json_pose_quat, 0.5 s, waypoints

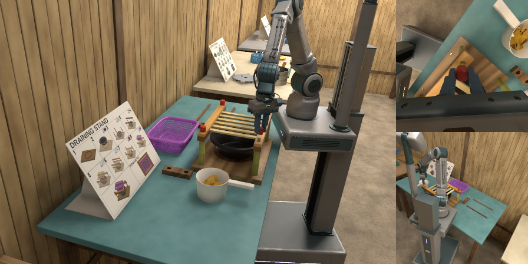R 314 345 228, 0 -1 -100, 88 48 0, 22. Base. Camera 552 1534 771, 0 -90 -43, -100 -2 4
{"arm": {"position": [0.314, 0.345, 0.228], "rotation": [0.003, 0.511, 0.859, -0.002], "gripper": 0.022}, "base": [0.000, 0.000, 0.000]}

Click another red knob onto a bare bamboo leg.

{"arm": {"position": [0.314, 0.346, 0.204], "gripper": 0.013}}
